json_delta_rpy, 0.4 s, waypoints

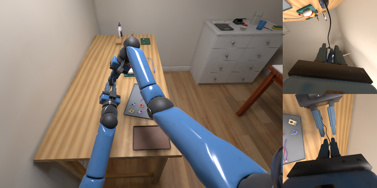R 715 34 230, 8 51 -86, 3 86 51, 11. L 687 51 201, 100 -7 5, 3 86 51, 27. Camera 111 -15 707, 69 -13 -72, -18 -98 0

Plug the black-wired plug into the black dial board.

{"right": {"position": {"x": -0.4, "y": -0.3, "z": 0.2}, "grip": 0.08}, "left": {"position": {"x": 14.6, "y": -0.1, "z": 1.4}, "rotation": {"roll": 0.2, "pitch": 0.1, "yaw": -0.2}, "grip": 0.25}}
